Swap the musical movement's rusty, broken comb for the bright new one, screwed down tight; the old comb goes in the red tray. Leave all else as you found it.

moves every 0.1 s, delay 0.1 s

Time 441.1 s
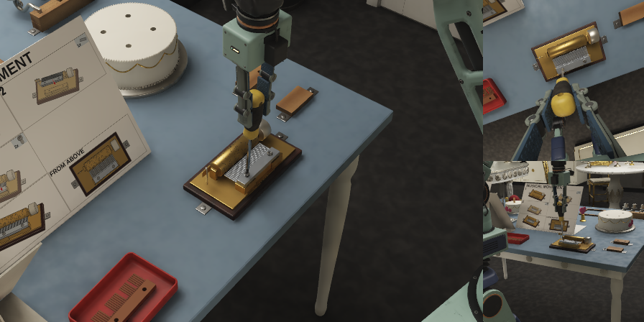C547 R509719481500600500551500586030e557604423

R501499506500441500500
R500500506501441500500
R498500506501441500500
R497500505500441500500
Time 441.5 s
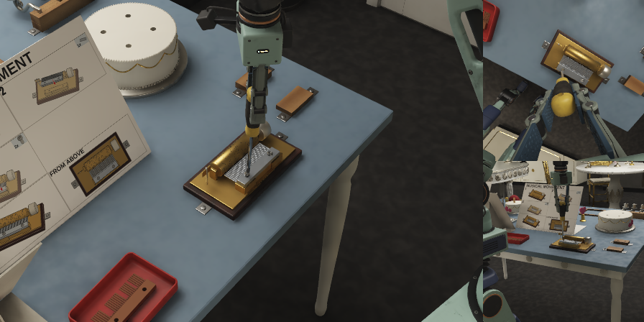C547 R509719483500600500466500594030e562605428

R496500505500441500500
R495500504501441500500
R495500502501441500500
R494500500500441500500
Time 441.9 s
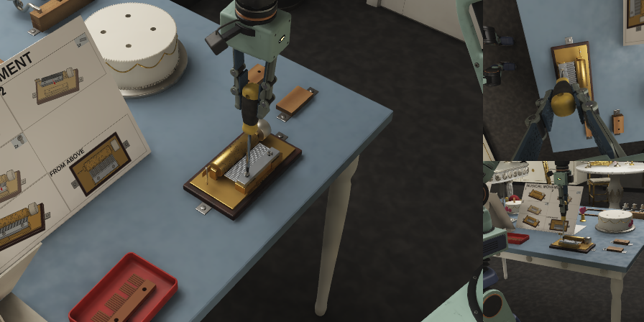C547 R507719485500600500405500531030e566607434

R494499500500442500500e506505510
R494500499501441500500
R495500497501444500500
R498501498500466500500
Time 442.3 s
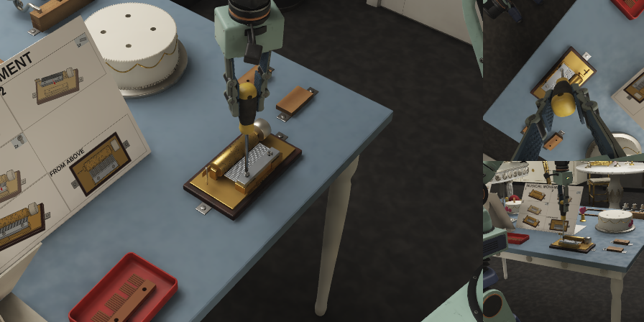C547 R505719484500600500416500446030e569609439

R499502499499488500500
R499504499
R500505500500504500500
R502504501500525500500
